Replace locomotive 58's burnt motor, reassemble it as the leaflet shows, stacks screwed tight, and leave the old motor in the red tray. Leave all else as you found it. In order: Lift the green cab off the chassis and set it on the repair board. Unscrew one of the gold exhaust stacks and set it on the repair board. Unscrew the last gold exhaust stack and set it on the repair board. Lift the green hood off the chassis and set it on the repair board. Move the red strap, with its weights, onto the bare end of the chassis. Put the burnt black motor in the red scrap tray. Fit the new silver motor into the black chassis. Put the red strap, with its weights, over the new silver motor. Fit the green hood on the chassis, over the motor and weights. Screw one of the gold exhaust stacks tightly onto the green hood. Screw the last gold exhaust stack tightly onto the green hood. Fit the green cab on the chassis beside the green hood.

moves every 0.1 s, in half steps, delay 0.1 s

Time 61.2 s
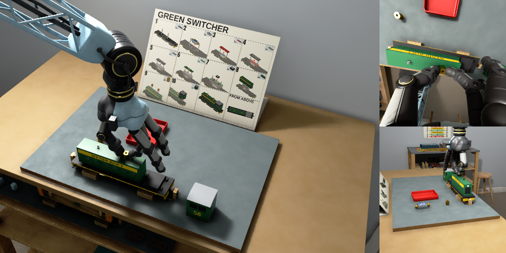C542 R469683431500600499599500486009t500482675i530595676m500515678r470600675e389545384

R499498497502396501500
R500496500500396500500
R500498500500398500500
R500498500499398502500
R501496498499398502500
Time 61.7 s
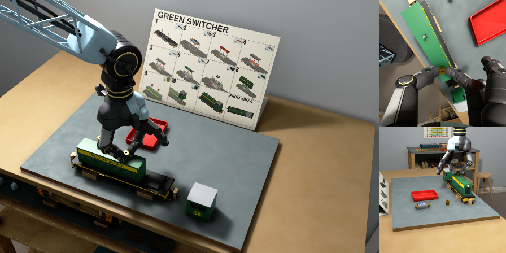C542 R469683431501600500572500570009t500482675i530595676m500515677r470600675e395544376

R500496500500398500500
R500496500500398500500
R500496500500398500500
R501496503500398500500
R501496503500398500500
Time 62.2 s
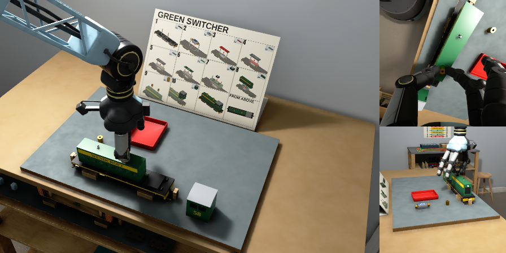C542 R469683430500600500490500599009t500482675i530595676m500514677r470600675e402543369

R501496503500398500500
R499496502500398500500
R500496500500398500500
R499496502500398500500
R499496502501396498500
